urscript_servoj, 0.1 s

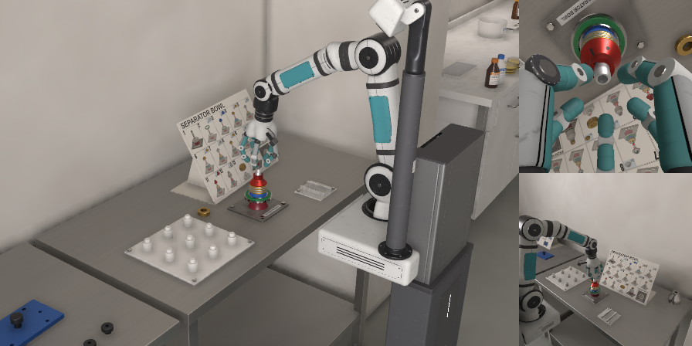R joints 1 5 116 0 50 -5, 534 -4 1049, 14 0 -99, 99 7 14, 48, tips 0 -33 147, 31 -10 147, 19 26 147, -18 26 147, -31 -10 147. Torso joints 661. Base. Camera -699 1648 2007, 54 -72 -44, -80 -60 1
servoj([0.0105, 0.0911, 2.0281, -0.0022, 0.8763, -0.0826])
rq_move(177)
set_thumb([0.000, -0.033, 0.147])
set_index([0.031, -0.010, 0.147])
set_middle([0.019, 0.026, 0.147])
set_ring([-0.018, 0.026, 0.147])
set_little([-0.031, -0.010, 0.147])
set_torso([0.661])
set_base([0.000, 0.000, 0.0000])

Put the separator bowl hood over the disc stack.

servoj([0.0128, 0.0024, 2.1185, 0.0042, 0.7258, -0.0886])
rq_move(145)
set_thumb([0.000, -0.044, 0.147])
set_index([0.042, -0.014, 0.147])
set_middle([0.026, 0.036, 0.147])
set_ring([-0.025, 0.035, 0.147])
set_little([-0.042, -0.014, 0.147])
